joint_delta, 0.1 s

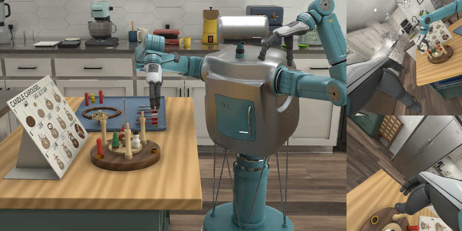R joints 119 15 -75 70 82 -73 19, 658 -2 223, 4 3 -100, 78 62 6, 33, tips 15 23 124, 24 71 125, 7 71 125. L joints 112 60 -18 111 98 -114 27, 420 316 381, 23 -11 -97, -87 42 -26, 96, tips 15 12 123, 21 -106 124, 4 -106 125. Torso joints 146. Base. Camera 1701 994 626, -72 -63 -30, -66 75 0

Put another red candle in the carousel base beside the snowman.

R502619490632506486557499t500500500i500499500 L502500500500500499501500 B500500500
